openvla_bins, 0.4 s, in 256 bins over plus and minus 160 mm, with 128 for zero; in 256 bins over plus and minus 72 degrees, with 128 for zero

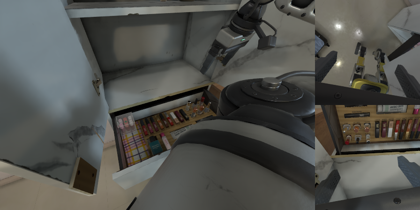R 213 -146 406, -11 50 86, -84 41 -35, 110. L -371 22 41, 1 70 72, 57 -59 57, 110. Base. Head -50 45. Camera 1314, 0 -71 -71

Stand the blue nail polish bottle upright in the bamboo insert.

128 127 126 128 126 125 254 128 128 128 128 128 128 255 128 128 128 128 128
